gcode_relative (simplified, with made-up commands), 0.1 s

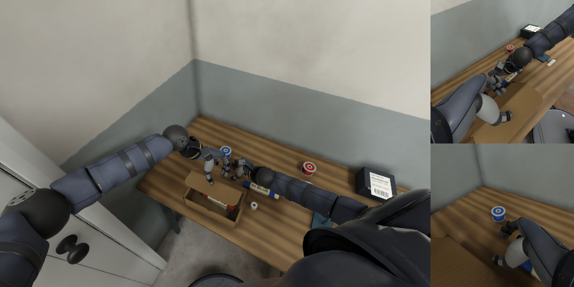R 501 -287 61, 29 50 -81, 80 -60 -8, 44, tips 15 17 124, 24 76 125, 6 76 125, -10 40 66, -21 39 60. L 422 -177 227, -41 0 -91, -33 93 15, 44, tips 15 -17 125, 24 -76 125, 6 -76 125, -10 -41 66, -22 -39 59. Base. Head -24 50. Camera 120 -32 802, 59 -26 -77, -41 -91 0

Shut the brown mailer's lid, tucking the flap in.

T1 G91 G1 X0.0 Y0.0 Z0.0 A0.0 B0.0 C0.0 S44.3
